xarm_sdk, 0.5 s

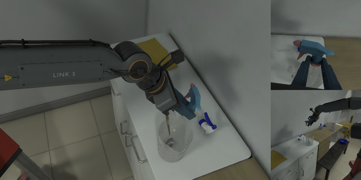R 569 463 280, 53 31 -79, 58 -81 7, 30. Camera 594 41 869, -26 56 -78, 90 43 0
arm.set_servo_cartesian([568.6, 463.1, 280.2, 175.0, -37.9, 38.4])
arm.set_gripper_position(197)

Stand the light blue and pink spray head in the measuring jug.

arm.set_servo_cartesian([567.9, 458.5, 191.5, 175.6, -37.9, 37.0])
arm.set_gripper_position(133)
